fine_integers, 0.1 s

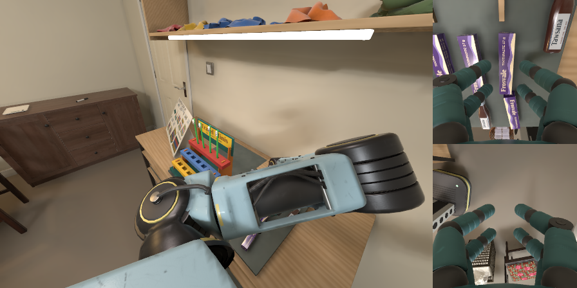R 365 -528 315, 1 -2 -100, 28 -96 2, 24, tips 19 -20 131, 19 20 131, -19 20 131, -19 -20 131. L 419 372 71, 0 0 -100, 32 -95 0, 34, tips 18 25 131, 19 -25 131, -19 -25 131, -19 25 131. Base. Head 70 34. Camera 83 81 647, 28 78 -56, 94 -34 0
36477,-52761,31538,30942,4341,151,2392,1871,-1998,13066,1857,2014,13116,-1857,1991,13093,-1857,-2030,13056,41876,37243,7052,-30970,-5151,10,3394,1836,2537,13055,1857,-2477,13082,-1857,-2479,13112,-1857,2509,13074,0,0,0,12246,5949

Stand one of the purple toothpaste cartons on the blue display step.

36459,-52773,31537,30928,4340,147,2412,1872,-2001,13063,1857,2024,13111,-1857,1992,13087,-1857,-2088,13057,41892,37096,6847,-30959,-5049,15,3398,1835,2604,13050,1857,-2530,13080,-1857,-2504,13059,-1857,2536,13065,-1,-4,-2,12241,5949
